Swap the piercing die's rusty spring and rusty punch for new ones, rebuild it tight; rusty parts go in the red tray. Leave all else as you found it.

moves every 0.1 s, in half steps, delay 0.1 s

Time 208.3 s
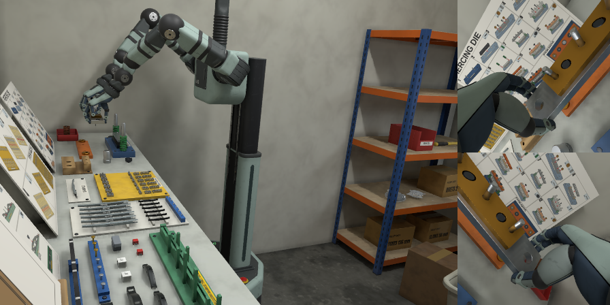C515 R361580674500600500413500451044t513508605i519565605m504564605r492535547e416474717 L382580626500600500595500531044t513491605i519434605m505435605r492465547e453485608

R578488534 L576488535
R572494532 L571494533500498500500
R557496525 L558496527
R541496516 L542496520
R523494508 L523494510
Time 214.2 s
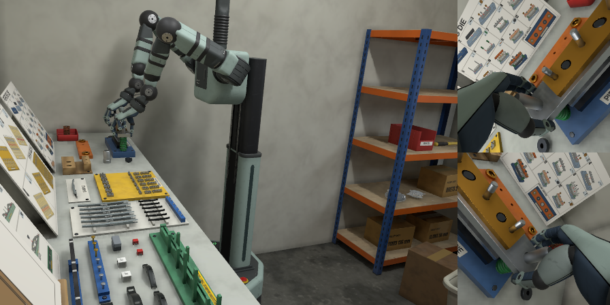C515 R380596682499600500413499451045t512508605i520565606m504564605r492536547e411480713 L401596635499600500595501532045t512492604i520434605m505435605r492464547e448492612

R504496499 L504498500
R504482500i500501500 L504482500i500499500m500499500
R503462501t501500500m500501500 L504462500t501500500i500499500m500499500
R501440502t500497500i500503500m500504500 L502438499t500503500i500496500m500497500
R494426496t500496500i500506500m500508500r500499503 L494426496t500506500i500493500m500493500r500501503
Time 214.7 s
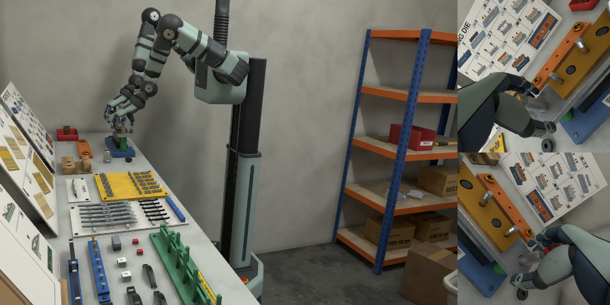C515 R380589682500600500413500450050t513505605i520568606m504567605r492536547e415474716 L401589635499600500595501532050t512494604i519431605m504432606r492464547e451486611

R468432484t500495500i500509500m501510500r500498505 L468430484500502500500t500506500i500491500m500491500r500501504
R442452473t500495500i500509500m501510500r500498506 L440450472t501505500i500491500m501491500r500501505
R424492465t500497500m501506500r500499505 L424492463i500495500r500501505
R417530461 L417530461i500499500
R419552463r500500502 L417550463500502500500
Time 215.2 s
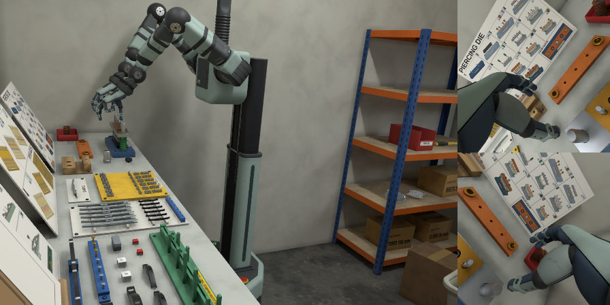C515 R367580676500600500413500450067t513499605i520579606m505578605r492534554e417472717 L388580629500600500595500531067t513501604i520420605m505422606r492466554e455483609

R428558468t500501500 L427556466r500500501
R442560473 L444560472t500499500
R458562480 L458564480
R473564487 L472566487e474570506
R484564491 L484564491e479568502
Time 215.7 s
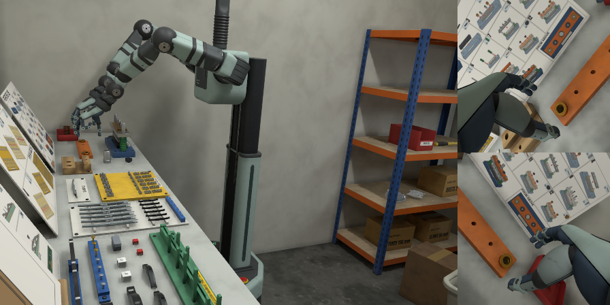C515 R350597668500600500413500450067t513500605i520579606m505579605r492534555e406491710 L370597622500600500595500530067t513500604i519421605m505421606r492466555e445500610

R492550495 L492550495
R497532497 L497534499
R502514499 L503516501
hold
hold
